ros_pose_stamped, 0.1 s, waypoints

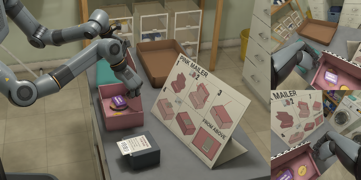R 649 -45 198, -4 39 -92, 75 -60 -29, 0, tips 17 36 124, 24 52 125, 6 51 124, -13 49 120. L 579 202 200, 17 -38 -91, -35 -89 30, 0, tips 18 -37 123, 24 -54 125, 6 -52 124, -13 -48 120. Base. Camera 720 -1289 1044, -4 83 -56, 100 4 -1
right_pose: {position: {x: 0.6485, y: -0.0451, z: 0.1976}, orientation: {x: -0.892, y: -0.405, z: -0.063, w: 0.192}}
right_gripper: {position: 0.0000}
right_thumb: {thumb_x: 0.0174, thumb_y: 0.0360, thumb_z: 0.1237}
right_index: {index_x: 0.0239, index_y: 0.0524, index_z: 0.1254}
right_middle: {middle_x: 0.0056, middle_y: 0.0512, middle_z: 0.1238}
right_ring: {ring_x: -0.0128, ring_y: 0.0492, ring_z: 0.1199}
left_pose: {position: {x: 0.5795, y: 0.2023, z: 0.1998}, orientation: {x: 0.964, y: -0.161, z: 0.119, w: 0.175}}
left_gripper: {position: 0.0000}
left_thumb: {thumb_x: 0.0178, thumb_y: -0.0369, thumb_z: 0.1235}
left_index: {index_x: 0.0241, index_y: -0.0537, index_z: 0.1247}
left_middle: {middle_x: 0.0056, middle_y: -0.0521, middle_z: 0.1241}
left_ring: {ring_x: -0.0126, ring_y: -0.0477, ring_z: 0.1200}
base: {forward: 0.0000, left: 0.0000, turn_left: 0.000}

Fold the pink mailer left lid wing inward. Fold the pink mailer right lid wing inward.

right_pose: {position: {x: 0.6405, y: -0.0345, z: 0.1886}, orientation: {x: -0.905, y: -0.342, z: -0.075, w: 0.241}}
right_gripper: {position: 0.0003}
right_thumb: {thumb_x: 0.0202, thumb_y: 0.0568, thumb_z: 0.1160}
right_index: {index_x: 0.0229, index_y: 0.0398, index_z: 0.1191}
right_middle: {middle_x: 0.0056, middle_y: 0.0460, middle_z: 0.1221}
right_ring: {ring_x: -0.0130, ring_y: 0.0482, ring_z: 0.1195}
left_pose: {position: {x: 0.5769, y: 0.1909, z: 0.1918}, orientation: {x: 0.961, y: -0.095, z: 0.142, w: 0.219}}
left_thumb: {thumb_x: 0.0203, thumb_y: -0.0578, thumb_z: 0.1152}
left_index: {index_x: 0.0230, index_y: -0.0406, index_z: 0.1196}
left_middle: {middle_x: 0.0056, middle_y: -0.0467, middle_z: 0.1216}
left_ring: {ring_x: -0.0130, ring_y: -0.0471, ring_z: 0.1199}
base: {forward: -0.0007, left: 0.0000, turn_left: 0.000}
